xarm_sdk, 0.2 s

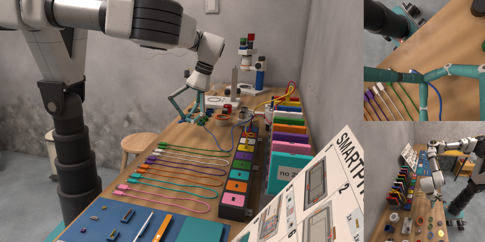R 388 119 42, -32 -9 -94, 90 29 -33, 2, tips 0 -7 164, 6 1 167, -8 3 166. Base. Camera 611 -766 409, -23 90 -36, 97 25 -1
arm.set_servo_cartesian([387.7, 119.2, 42.4, -160.8, -0.4, 107.9])
arm.set_gripper_position(9)
arm.move_thumb(0.0, -7.3, 164.4)
arm.move_index(5.5, 1.3, 166.8)
arm.move_middle(-8.3, 3.2, 166.1)
base.move(0.0, 0.0, 0.0)

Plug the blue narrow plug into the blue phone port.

arm.set_servo_cartesian([406.6, 116.3, 88.4, -165.7, -4.0, 112.9])
arm.set_gripper_position(0)
arm.move_thumb(0.0, -2.5, 161.4)
arm.move_index(-6.4, -3.7, 159.7)
arm.move_middle(2.6, -1.8, 160.1)
base.move(0.0, 0.1, 0.0)
